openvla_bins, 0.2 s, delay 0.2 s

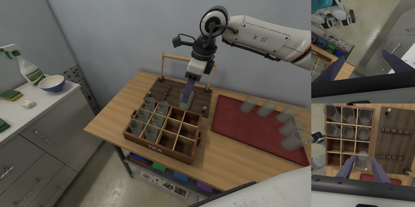R 127 -36 504, -8 67 74, 42 -65 63, 55. L -394 84 197, 0 70 72, -96 21 -21, 128. Base. Head -17 46. Camera 522, 0 -70 -72

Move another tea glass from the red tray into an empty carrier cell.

126 128 128 128 128 128 98 128 128 128 128 128 128 255 128 128 128 128 128
